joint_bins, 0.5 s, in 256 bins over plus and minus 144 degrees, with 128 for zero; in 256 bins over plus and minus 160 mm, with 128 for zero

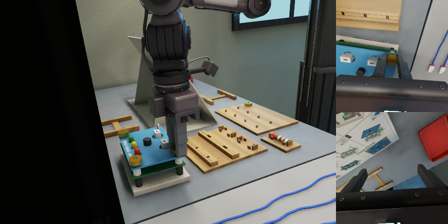R joints 0 -7 -9 106 -22 -108 30, 429 -111 212, 0 0 -100, 0 -100 0, 110. L joints 48 70 -88 73 -50 -3 -58, 383 498 78, 0 0 -100, -50 87 0, 23. Torso joints 931. Base. Camera 334 938 322, 13 -93 -36, -99 -10 -9

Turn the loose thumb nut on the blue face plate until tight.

128 128 128 128 128 128 128 255 131 128 124 128 129 129 96 1 128 128 128 128
